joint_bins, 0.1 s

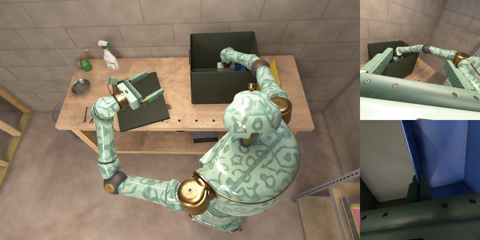R joints 73 47 -103 40 122 -75 57, 501 -523 132, 0 -2 -100, -69 -72 2, 3. L joints 74 38 -35 97 -68 76 -53, 423 76 670, -10 -99 -7, -99 9 8, 110. Torso joints 538. Camera -69 326 1327, 39 -29 -87, -68 -73 -6

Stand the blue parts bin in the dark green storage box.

125 125 129 122 129 129 124 0 128 128 128 128 128 128 128 255 128
